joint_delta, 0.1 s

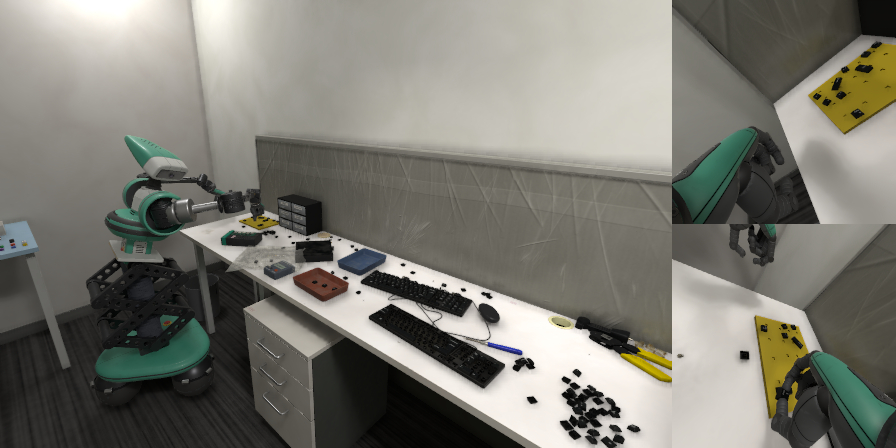R joints 118 31 -103 86 102 -45 -6, 623 -5 53, 1 0 -100, 52 85 1, 3, tips 18 33 106, 19 59 108, 6 44 65, -10 41 58, -21 41 52. L joints 130 80 -109 121 65 -66 55, 552 307 81, 0 -1 -100, -99 -12 0, 9, tips 18 -30 107, 18 -64 108, 6 -44 74, -10 -40 66, -21 -39 60. Torso joints 107. Base. Camera -219 -1825 702, 59 74 -33, 78 -63 -1

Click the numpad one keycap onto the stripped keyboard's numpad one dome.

R476611558546610413253497t500502498i501495498m500500500r500500500l501499500 L500500500500499500500501t500500500i500499500m500500500r499500500l500500500 B500500500
